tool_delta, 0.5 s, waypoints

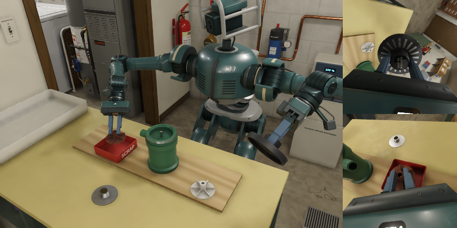R -246 626 909, -3 66 -75, -100 1 4, 20. L 252 465 603, -68 60 -43, -26 -74 -62, 46. Base. Camera 730, -2 52 85, 100 4 0

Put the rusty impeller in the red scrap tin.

R469501533500501500480 L500500500500500500490 B500500500
